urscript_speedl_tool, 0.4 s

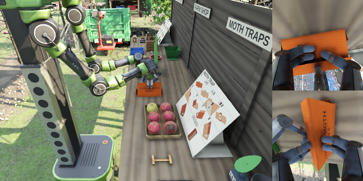R 78 665 1121, 0 98 18, -2 18 -98, 24, tips 0 -23 128, 12 18 129, -12 18 130. L 85 688 1153, 5 80 -60, 96 -19 -18, 15, tips 0 16 130, 12 -16 131, -12 -16 131. Base. Camera 732, -2 53 85, 100 3 0

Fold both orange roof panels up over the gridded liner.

speedl(in_tool([-0.002, -0.004, -0.013, 0.61, 0.01, -0.01]), a=5) # right
rq_move(191) # right
set_thumb([0.000, -0.013, 0.001]) # right
set_index([0.000, 0.014, 0.002]) # right
set_middle([0.000, 0.015, 0.003]) # right
speedl(in_tool([0.000, 0.000, 0.000, 0.00, 0.00, 0.00]), a=5) # left
rq_move(225) # left
set_thumb([0.000, 0.000, 0.000]) # left
set_index([0.000, 0.000, 0.000]) # left
set_middle([0.000, 0.000, 0.000]) # left
set_base([0.000, 0.000, 0.000])
